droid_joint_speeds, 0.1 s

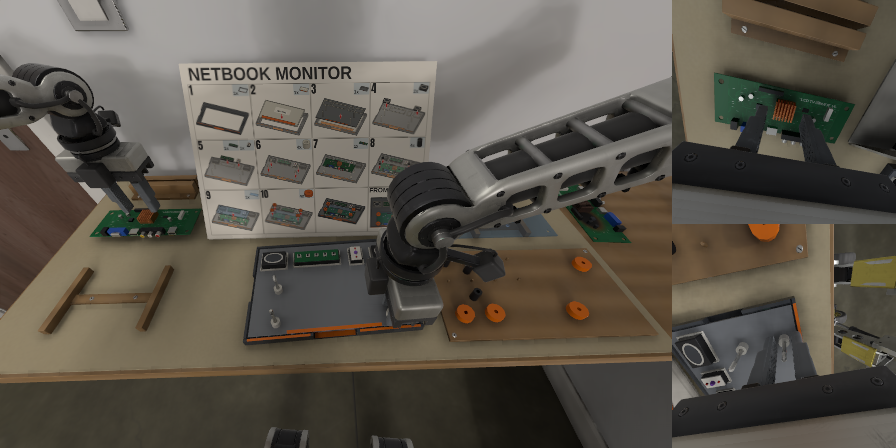R joints 104 25 -114 127 -90 69 0, 300 -65 883, 0 0 -100, -99 -15 0, 19. L joints 107 64 -118 85 -81 78 25, 469 406 906, 0 0 -100, 9 -100 0, 41. Torso joints 383. Base. Head 4 47. Camera 119 5 1255, 68 4 -73, 7 -100 0

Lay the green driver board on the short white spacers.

[0.02, 0.02, 0.01, 0.01, 0.02, 0.01, -0.01, 0.76, -0.03, 0.00, 0.00, 0.00, -0.01, -0.03, 0.00, 0.63, 0.000, 0.000, 0.000, 0.00, 0.00, 0.00]
